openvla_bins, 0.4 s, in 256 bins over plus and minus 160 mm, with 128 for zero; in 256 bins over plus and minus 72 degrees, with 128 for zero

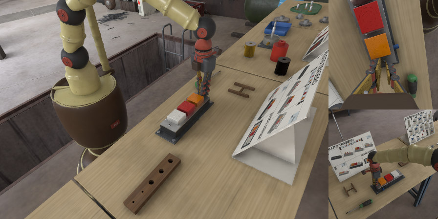R 166 -77 938, 9 76 65, -60 -48 64, 12. Base. Camera 628, -8 -76 -65

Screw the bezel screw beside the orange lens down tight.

125 127 130 120 67 76 25 128 128 128
